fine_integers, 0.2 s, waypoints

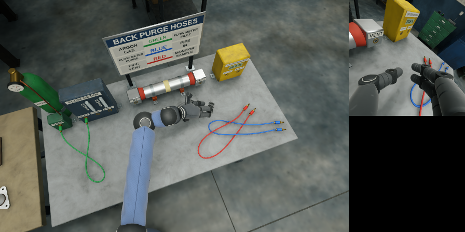R 641 -753 98, 10 -82 -57, -84 -38 40, 20, tips 0 -22 176, 15 20 178, -15 21 178. Base. Camera 326 -429 992, 35 -17 -92, -45 -89 -1
64065,-75285,9848,20091,-10287,6638,1974,0,-2171,17642,1517,2044,17813,-1517,2062,17814,0,0,0

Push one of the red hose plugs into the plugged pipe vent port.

61617,-84588,9373,17873,-10856,6575,1977,0,-2183,17642,1517,2006,17810,-1517,2021,17819,-1,76,0
